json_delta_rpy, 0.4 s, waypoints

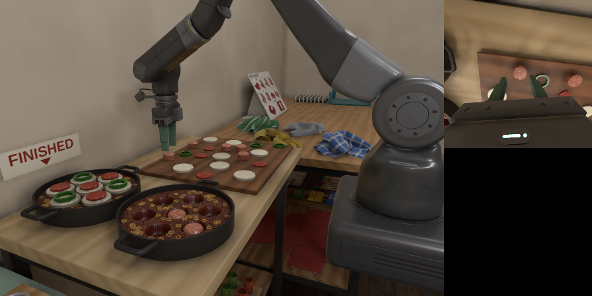R 667 -119 66, 0 0 -100, 21 -98 0, 49. Base. Camera 140 616 320, 41 -87 -29, -91 -42 -1

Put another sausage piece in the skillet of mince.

{"arm": {"position": {"x": 4.8, "y": -5.5, "z": -5.9}, "rotation": {"roll": -0.2, "pitch": -0.2, "yaw": 0.0}}, "base": {"forward": -0.1, "left": 0.1, "turn_left": 0.0}}
